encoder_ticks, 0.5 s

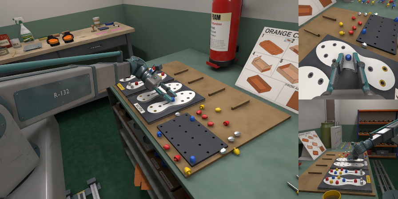R joints -44 74 112 101 -53 -92 -69, 611 283 56, 41 -71 -57, -87 -50 0, 26. Torso joints 706. Base. Camera 252 -359 525, 31 78 -54, 89 -44 -12
1552,2885,112,101,1443,1006,1264,26,706,0,0,2048

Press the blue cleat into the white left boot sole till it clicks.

1623,2967,96,86,1689,1068,1151,0,706,0,0,2048
